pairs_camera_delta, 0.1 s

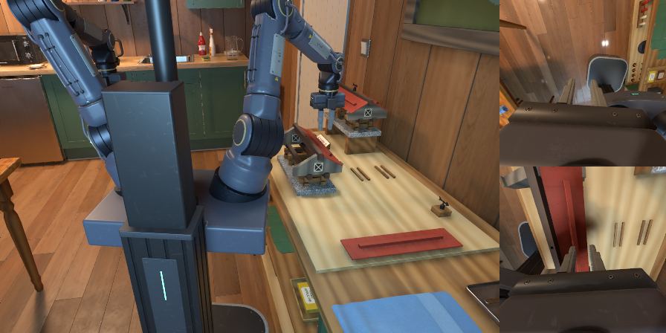R 273 -146 1205, 2 90 44, 99 -8 13, 25. L -477 -207 1172, 1 90 44, 99 3 -10, 29. Base. Camera 610, -1 -90 -44

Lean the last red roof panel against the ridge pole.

R: position x=+0 y=+0 z=+1 | L: position x=+0 y=+0 z=+1 | base forward=-3 left=+0 turn_left=-1.2
